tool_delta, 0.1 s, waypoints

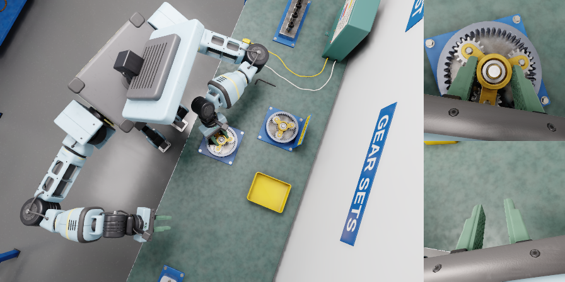R -179 1063 -125, 70 71 -4, -9 4 -100, 26. L 29 1180 214, 35 82 -45, -79 0 -62, 43. Base. Camera 2103, -1 98 17, 100 1 0

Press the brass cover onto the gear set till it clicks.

R499500500500500500500 L488501516500500500490 B500500500
